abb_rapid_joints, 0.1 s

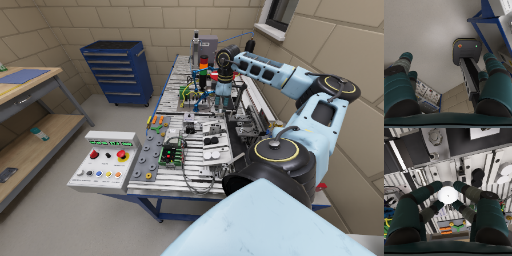R joints 61 99 -53 103 -86 98 66, 358 -515 199, -3 -3 -100, -50 87 -1, 17, tips 19 -16 130, 19 16 130, -19 14 129, -19 -14 130. L joints 115 73 -86 116 -70 111 -43, 378 300 305, 0 0 -100, 0 -100 0, 112, tips 19 66 131, 19 -66 131, -19 -66 131, -19 66 131. Torso joints 750. Base. Head -46 46. Camera 108 -59 572, 49 -50 -72, -72 -70 0
T_ROB_R: MoveAbsJ [60.5,99.2,-53.2,103.4,-85.5,98.3,66.1], vmax, fine, tool0;
T_ROB_R: g_MoveTo 16.6;
T_ROB_R: Set_thumb [19.0,-16.4,129.8];
T_ROB_R: Set_index [18.6,16.3,129.9];
T_ROB_R: Set_middle [-18.6,14.4,129.3];
T_ROB_R: Set_ring [-18.6,-14.5,129.6];
T_ROB_L: MoveAbsJ [115.4,72.6,-86.5,116.0,-69.9,111.2,-42.5], vmax, fine, tool0;
T_ROB_L: g_MoveTo 111.7;
T_ROB_L: Set_thumb [18.6,66.1,131.0];
T_ROB_L: Set_index [18.6,-66.1,131.0];
T_ROB_L: Set_middle [-18.6,-66.1,131.0];
T_ROB_L: Set_ring [-18.6,66.1,131.0];
Set_torso [750.1];
Set_base [0.0,0.0,0.0];
Set_head [-45.8,45.8];

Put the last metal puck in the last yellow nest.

T_ROB_R: MoveAbsJ [64.0,112.3,-57.9,104.3,-78.4,94.8,60.0], vmax, fine, tool0;
T_ROB_R: g_MoveTo 1.9;
T_ROB_R: Set_thumb [18.1,-7.7,126.7];
T_ROB_R: Set_index [18.6,-0.5,122.9];
T_ROB_R: Set_middle [-18.6,3.9,125.5];
T_ROB_R: Set_ring [-18.6,-1.8,124.6];
T_ROB_L: MoveAbsJ [115.4,72.5,-86.5,115.9,-70.0,111.2,-42.6], vmax, fine, tool0;
Set_base [0.1,0.0,0.0];
